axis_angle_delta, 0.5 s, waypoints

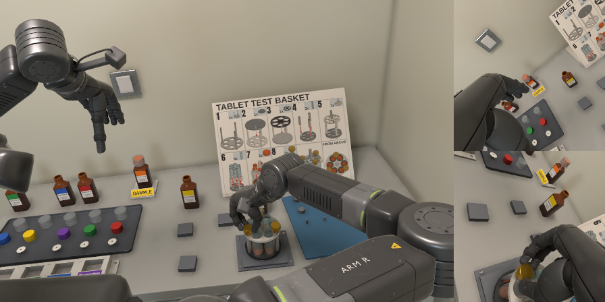R 458 -265 107, 0 0 -100, 69 72 0, 15, tips 9 32 123, 24 62 125, 6 63 124, -10 40 59, -21 40 53. L 437 -12 407, 0 0 -100, -100 0 0, 96, tips 15 12 123, 21 -106 124, 4 -106 125, -13 -107 122, -28 -104 102. Base. Camera -198 -300 721, 85 8 -51, 2 -99 -11

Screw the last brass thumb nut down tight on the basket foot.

right position: 0.1 0.0 0.1; rotation: 0.03 0.01 -1.00 3.2; gripper: 0.1; thumb: 0.5 0.5 -0.1; index: -0.1 -0.2 0.0; middle: 0.0 -0.3 -0.1; ring: -0.1 0.2 -0.3; little: 0.0 0.2 -0.3
left position: 0.0 -0.1 0.0
base: 0.0 0.0 0.0
